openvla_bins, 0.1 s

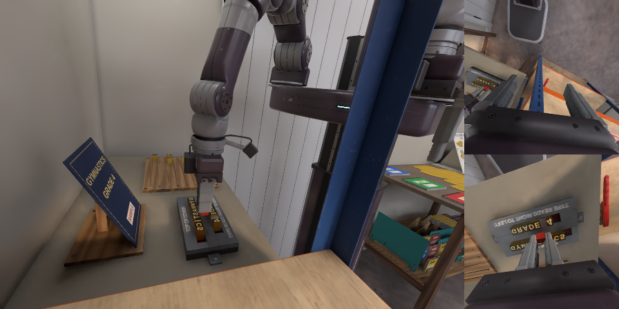R -62 108 460, -11 94 31, 25 33 -91, 17. L 254 -19 331, -11 95 30, 60 30 -74, 94. Base. Camera 1166, 11 -95 -30

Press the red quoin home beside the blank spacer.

128 125 131 129 128 137 24 128 128 128 128 128 128 255 128 128 128
